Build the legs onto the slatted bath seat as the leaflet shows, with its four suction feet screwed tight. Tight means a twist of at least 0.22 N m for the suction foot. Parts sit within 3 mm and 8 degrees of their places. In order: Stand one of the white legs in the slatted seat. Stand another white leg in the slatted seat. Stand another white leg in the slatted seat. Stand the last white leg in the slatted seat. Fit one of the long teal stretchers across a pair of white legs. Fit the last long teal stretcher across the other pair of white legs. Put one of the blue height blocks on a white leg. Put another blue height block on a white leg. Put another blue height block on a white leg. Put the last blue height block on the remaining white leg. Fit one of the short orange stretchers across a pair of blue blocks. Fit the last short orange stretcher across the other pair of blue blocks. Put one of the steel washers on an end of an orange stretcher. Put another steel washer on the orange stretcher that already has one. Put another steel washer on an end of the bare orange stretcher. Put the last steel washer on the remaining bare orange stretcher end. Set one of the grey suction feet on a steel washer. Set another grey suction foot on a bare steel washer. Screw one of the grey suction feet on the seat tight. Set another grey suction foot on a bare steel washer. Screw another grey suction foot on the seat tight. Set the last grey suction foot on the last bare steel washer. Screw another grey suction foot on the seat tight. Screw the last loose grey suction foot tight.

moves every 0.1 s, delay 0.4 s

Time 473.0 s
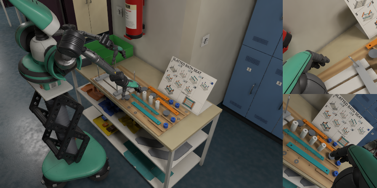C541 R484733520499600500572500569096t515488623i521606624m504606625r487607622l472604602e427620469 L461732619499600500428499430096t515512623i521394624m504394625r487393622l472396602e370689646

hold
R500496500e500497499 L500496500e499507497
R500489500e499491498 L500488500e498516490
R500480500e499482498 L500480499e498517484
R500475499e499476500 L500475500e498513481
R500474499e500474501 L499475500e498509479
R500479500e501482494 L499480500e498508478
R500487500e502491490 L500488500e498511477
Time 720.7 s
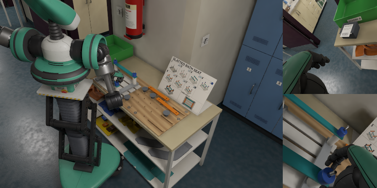C541 R457771599497600502575501566042t515518625i524575626m506575625r490540561l478539554e463728499 L310724625499600499483499402096t515512623i521394624m504394625r487393622l472396602e271626543

R502494499t500502500i500499499m500499500
R507484498l501500502
R520484494
R538495488e522486483
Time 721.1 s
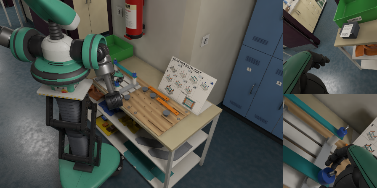C541 R457771599497600502575501566042t515518625i524575626m506575625r490540566l478539558e463728499 L310724625499600499483499402096t515512623i521394624m504394625r487393622l472396602e271626543

R551507483e527480476
R556512481e526478474
R557514481501500500500e522478475
R556514482e519478478
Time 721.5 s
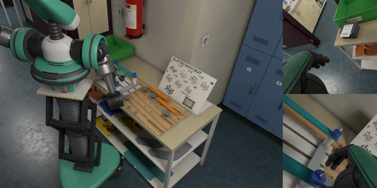C541 R462766597497600502575501567040t515519625i524574625m506574625r490540566l479539560e464727498 L310724625499600499483499402096t515512623i521394624m504394625r487393622l472396602e271626543

R556513482501501500500e517478482
R555513482
R556513481
R556513481
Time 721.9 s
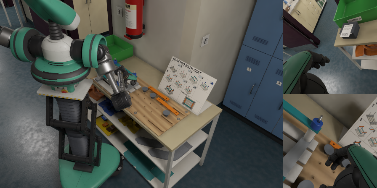C541 R484771590497600503574501567040t515519625i524574625m506574625r490540566l479539560e475719488 L311724625499600499483499401096t515512623i521394624m504394625r487393622l472396602e271626543

R556513481501500500500
R555513481e518483498
R555513481e520482501
R556513482e520484505
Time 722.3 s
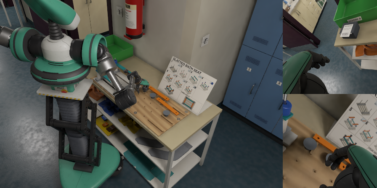C541 R507777582496600503575501566040t515519625i524574625m506574625r490540566l479539560e481710481 L310724625499600499483499402096t515512623i521394624m504394625r487393622l472396602e271626543

R556513482e520484509
R555513482501500499500e522483512
R549511484e521484514
R539509487e518487514
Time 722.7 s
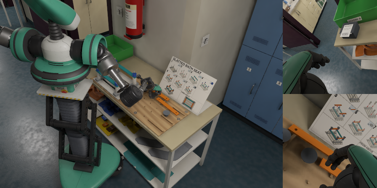C541 R532783573496600504575501567040t515519625i524574625m506574625r490540566l479539560e491701481 L310724625499600499483499401096t515512623i521394624m504394625r487393622l472396602e271626543

R526505492e512491511
R512502496500501499500e505496505
hold
R499500499
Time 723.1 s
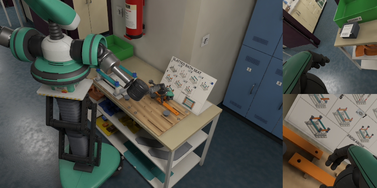C541 R550788567496600504574500567040t515519625i524574625m506574625r490540566l479539560e498696485 L311724625499600499483499401096t515512623i521394624m504394625r487393622l472396602e271626543

hold
R498504500500500501500
R496511502
R496517503501499501500
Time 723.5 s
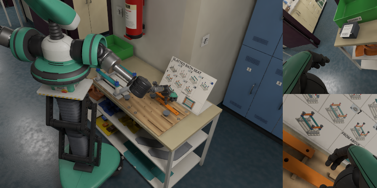C541 R555789566497600505575499566040t515519625i524574625m506574625r490540566l479539560e501694488 L311724625499600499483499402096t515512623i521394624m504394625r487393622l472396602e271626543

R497522502
R499521500
R499517500
R500509500
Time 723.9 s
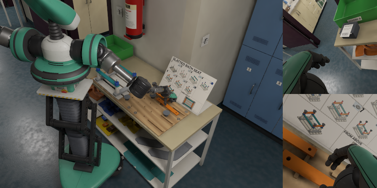C541 R554793566496600505575500567040t515519625i524574625m506574625r490540566l479539560e501696489 L310724625499600499483499402096t515512623i521394624m504394625r487393622l472396602e271626543

R500504500
hold
hold
Rt500506500i500495500m500495500
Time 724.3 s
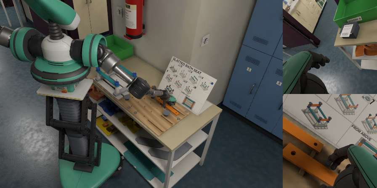C541 R553800566496600506574500567040t515519625i524574625m506574625r490540566l479539560e500700493 L311724625499600499483499402096t515512623i521394624m504394625r487393622l472396602e271626543

Rt500512500i500490500m500489500
Rt500512500i500489500m500488500
Rt500501499i500501500m500500499
Rt501506498i499501500m500500499r500500499l500500499
Rt501511497i499499499m500498498r500500497l500500497
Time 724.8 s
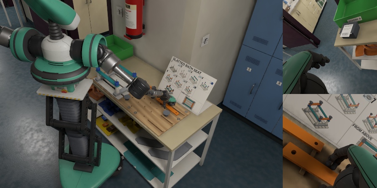C541 R553800566496600506574499567038t515521625i524573625m506573625r490540566l479539560e499700493 L310724625499600499483499402096t515512623i521394624m504394625r487393622l472396602e271626543

Rt501512497i499495499m500495498l501500497
Rt501512497i499493498m500492497r500500497
R500495500r500500497l501501497
R500486500
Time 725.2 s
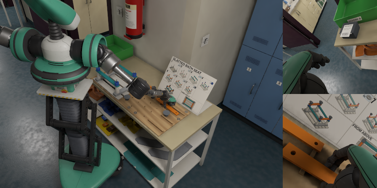C541 R553800566496600506574500567027t515527624i524569625m506569625r490540565l479539559e499700493 L310724625499600499483499402096t515512623i521394624m504394625r487393622l472396602e271626543

R500478500m500493498r500500497l500500498
R500473500r500501497l500500498
R500477500
hold
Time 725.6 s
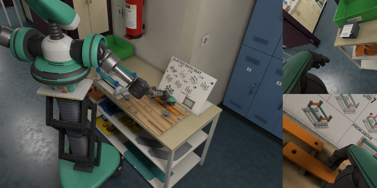C541 R553800566496600506574500567025t515528624i523568625m506568625r490540562l479539556e499700492 L311724625499600499483499402096t515512623i521394624m504394625r487393622l472396602e271626543

R500497500r500501498l500501498
hold
hold
R499488501r499501499l500501499
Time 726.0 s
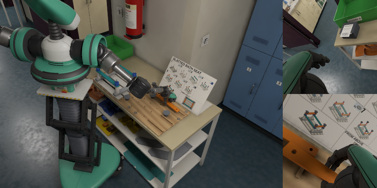C541 R553790566496600505574499567025t515527624i523568625m507568625r490541558l479540553e501694488 L310724625499600499483499402096t515512623i521394624m504394625r487393622l472396602e271626543

R495476504500499500500
R484469513500494500500
R471470522500489500500
R461475530500485499500
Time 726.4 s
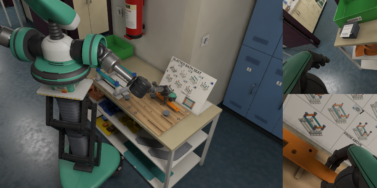C541 R553789566496600505574500567025t515527624i523568625m507568625r490541557l478541551e501693487 L311724625499600499483499402096t515512623i521394624m504394625r487393622l472396602e271626543

R456482533499484499500
R454486535500483500500
R454487535500483500500e512492515
R454486535500483500500
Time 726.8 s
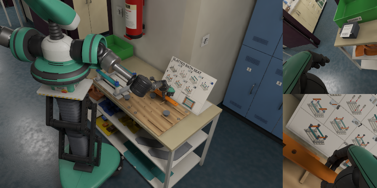C541 R545777572496600505567499574025t515527624i523568625m507568625r490542556l478542551e502688484 L310724625499600499483499401096t515512623i521394624m504394625r487393622l472396602e271626543

R454486535500484500500
R454485536500484500500
R454486535500483500500
R454485535501483500500
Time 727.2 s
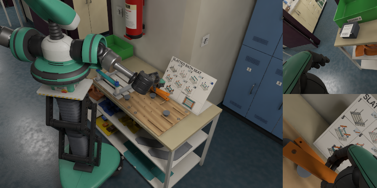C541 R529772585496600504551499586025t515527624i523568625m507568625r490542556l478542551e505686487 L310724625499600499483499401096t515512623i521394624m504394625r487393622l472396602e271626543

R455486534501483500500
R455486535500484500500
R454486535500484500500
R453486535501483500500
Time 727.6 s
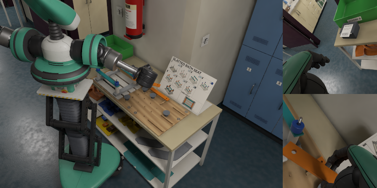C541 R508766601496600502526499597025t515527624i523568625m507568625r490542556l478542551e511683501 L310724625499600499483499401096t515512623i521394624m504394625r487393622l472396602e271626543

R453486535501483500500
R453485535500483500500t500511497i500494499r500501499
R453485535500483500500
R453485535501483500500
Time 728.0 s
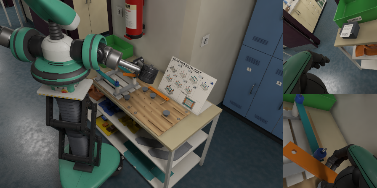C541 R492761613497600501507499600025t515527624i523568625m507568625r490542556l478542551e511688509 L311724625499600499483499402096t515512623i521394624m504394625r487393622l472396602e271626543

R453486535501483500500
R453486534500483500500
R454486534500484499500
R454485534501484499500
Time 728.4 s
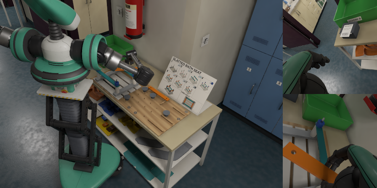C541 R471755629497600501479499598025t515527624i524568625m507568625r490543556l478542551e504703528 L311724625499600499483499402096t515512623i521394624m504394625r487393622l472396602e271626543

R454486534501483500500
R454489533500483500500
R456496532500483500500
R463513527501487500500
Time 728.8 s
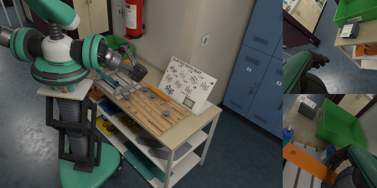C541 R455750642498600500459499591025t515527624i524567625m507568625r490543556l478542551e496707542 L311724625499600499483499401096t515512623i521394624m504394625r487393622l472396602e271626543

R473529520501491500500
R486536510
R496531503501499500500
R501520499
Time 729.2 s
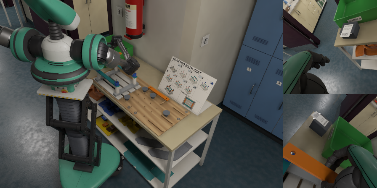C541 R434746658499600499436500577025t515527624i524567625m507568625r490543556l478542551e480707564 L310724625499600499483499401096t515512623i521394624m504394625r487393622l472396602e271626543

hold
hold
hold
R502498502500502500500
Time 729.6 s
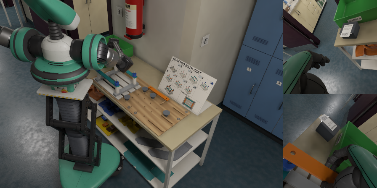C541 R429758662499600500432500573025t515527624i524567625m507568625r490543556l478542551e474708567 L310724625499600499483499402096t515512623i521394624m504394625r487393622l472396602e271626543

R504497503500503500500
R503497502500503500500
hold
R500500500
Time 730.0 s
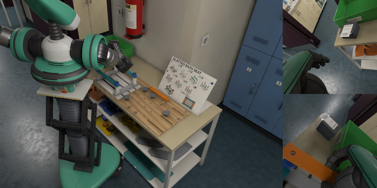C541 R429760662499600500432499573025t515527624i524567625m507568625r490543556l478542551e474709566 L310724625499600499483499402096t515512623i521394624m504394625r487393622l472396602e271626543

hold
hold
R500502500t502512497m499494498
R500506500
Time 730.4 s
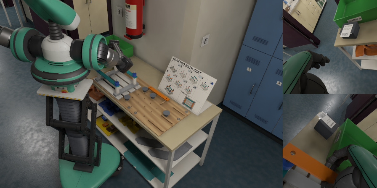C541 R430759662499600500435499576025t515527624i524567625m507568625r490543556l478542551e474709566 L311724625499600499483499402096t515512623i521394624m504394625r487393622l472396602e271626543

R500508499500499500500
R500508499
R500511500
R499514500
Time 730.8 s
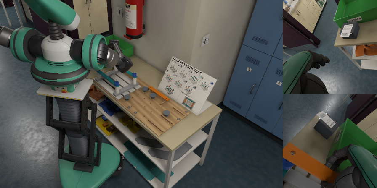C541 R430760663499600500435499576025t515527624i524568625m506568625r490543556l478542551e474709566 L310724625499600499483499402096t515512623i521394624m504394625r487393622l472396602e271626543

R500513500
R500510500
R500506500
R500503499
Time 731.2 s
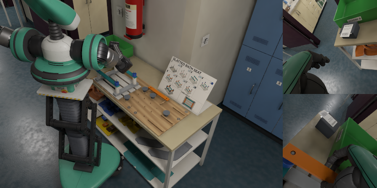C541 R430764663499600500434499575025t515527624i524568625m506567625r490543556l478542551e473710566 L310724625499600499483499402096t515512623i521394624m504394625r487393622l472396602e271626543

hold
hold
Rt500509498i500496499m500496499
Rt500503500i500499500m500498500
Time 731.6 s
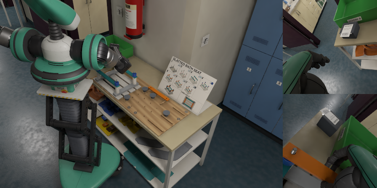C541 R430768663499600500434499575025t515527624i524568625m506568625r490543556l478542551e472710566 L310724625499600499483499402096t515512623i521394624m504394625r487393622l472396602e271626543

Rt500499500i500501500m500501500
Rt500499500i500501500m500501500
Rt500498500i500502500m500502500
Rt500498500i500503500m500502500
Rt500494500i500506500m500506500r500499501l500499501
Rt500494500m500505500r500499502
Rr500500505l500499504
Ri499501500r500499504
Rr500499507l501499506
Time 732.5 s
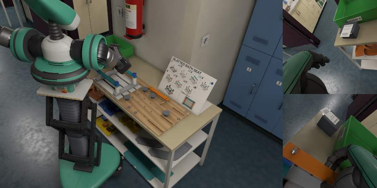C541 R430768662499600500434499575032t515524624i524571625m506571625r490543556l478542551e472710566 L310724625499600499483499402096t515512623i521394624m504394625r487393622l472396602e271626543

hold
R500498500r500499504l501499504
R502488499r500500502
R505478498500501500500t500503500i500498500m500497500
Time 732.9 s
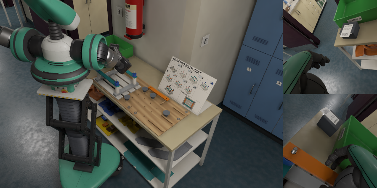C541 R430768662499600500434499575041t515519624i524575625m506575625r490542560l478540554e472710566 L310724625499600499483499402096t515512623i521394624m504394625r487393622l472396602e271626543

R516474493500507500500t500504500i500499500m500498500
R527479486500513500500t501508499i500496500m500496499r500500498l500500499
R539487480500517500500t500501500i500499500m500499500r500499500l500500501
R544494478500519500500i500499500r500500501l500500501
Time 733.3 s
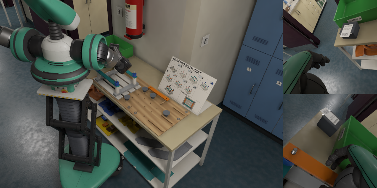C541 R430765662499600500434499575041t515519624i523575625m506575625r490540565l479539559e474710566 L310724625499600499483499402096t515512623i521394624m504394625r487393622l472396602e271626543

R547499477499520500500
R547499477499520500500
R547499477499520499500t500499500
R547499477500520499500
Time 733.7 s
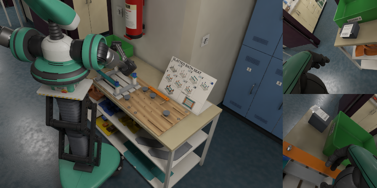C541 R442758656499600501449499586033t515524624i523572625m506572625r490540565l478539559e485711555 L310724625499600499483499402096t515512623i521394624m504394625r487393622l472396602e271626543

R547499477500520500500
R547499477500520500500e520489471
R547499477499520500500
R547498477499520499500
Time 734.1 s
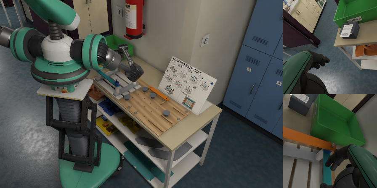C541 R459757648499600501472499596035t515522624i523573625m506572625r490540566l478539560e493710544 L311724625499600499483499402096t515512623i521394624m504394625r487393622l472396602e271626543

R547498477499520499500
R547499477500520500500
R547499477500520500500
R547499477500520500500
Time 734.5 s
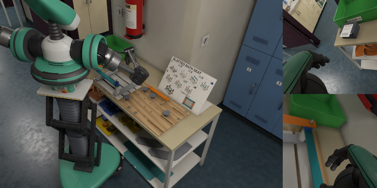C541 R478757638499600501501499600036t515521624i523573625m506572625r490540566l478539560e500706531 L310724625499600499483499402096t515512623i521394624m504394625r487393622l472396602e271626543

R547498477499520499500
R547499477499521499500
R546499477499521499500
R545501478500520499500
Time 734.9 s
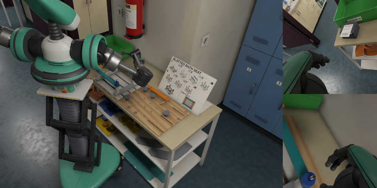C541 R499756627499600501532499595036t515521624i523573625m506572625r490540566l478539560e507699518 L310724625499600499483499402096t515512623i521394624m504394625r487393622l472396602e271626543

R540506480500520499500
R535514482499519500500
R526530486499512500500
R519545491
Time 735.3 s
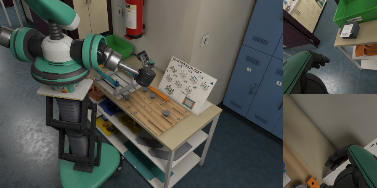C541 R516756619500600501555499583036t515521624i523573625m506572625r490540566l478539560e509695513 L310724625499600499483499402096t515512623i521394624m504394625r487393622l472396602e271626543

R509555495500501499500
R503555499
R499547500
R498535500
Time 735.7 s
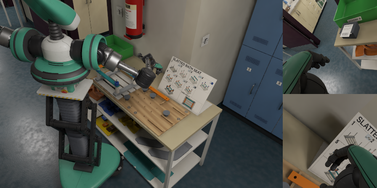C541 R531762611500600500574500567036t515521624i523573625m506572625r490540566l478539560e508696510 L310724625499600499483499401096t515512623i521394624m504394625r487393622l472396602e271626543

R498519500
hold
hold
hold
